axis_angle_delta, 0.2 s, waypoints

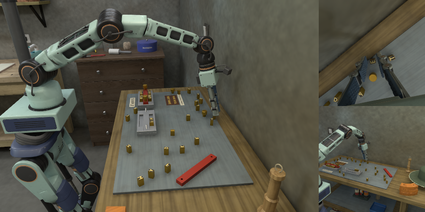R 748 -54 58, 23 -10 -97, -40 -92 0, 28. Base. Camera 460 -929 517, 5 90 -44, 100 -7 -3

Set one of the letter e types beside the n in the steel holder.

position: 0.0 0.1 -0.7; rotation: 0.18 -0.71 0.68 0.1
base: 0.0 0.0 0.0
